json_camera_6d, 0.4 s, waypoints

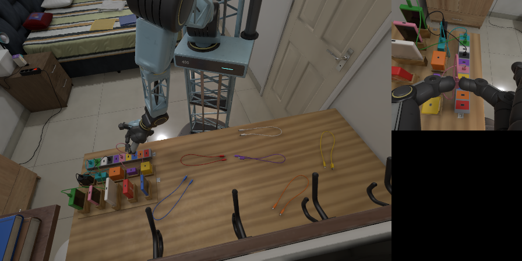R -346 70 940, -66 51 55, -22 -83 51, 5, tips 0 -15 158, 30 105 171, 0 13 160, -30 110 169. Camera 1016, -4 -58 -81
{"arm": {"position": [-0.346, 0.070, 0.940], "rotation": [-0.722, -0.215, -0.657, -0.219, -0.831, 0.512], "gripper": 0.005, "thumb": [0.000, -0.015, 0.158], "index": [0.030, 0.105, 0.171], "middle": [0.000, 0.013, 0.160], "ring": [-0.030, 0.110, 0.169]}}

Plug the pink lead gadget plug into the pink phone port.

{"arm": {"position": [-0.443, 0.074, 0.888], "rotation": [-0.470, -0.381, -0.796, -0.215, -0.825, 0.522], "gripper": 0.000, "thumb": [0.000, 0.001, 0.148], "index": [0.030, 0.103, 0.172], "middle": [0.000, -0.011, 0.144], "ring": [-0.030, 0.113, 0.167]}}
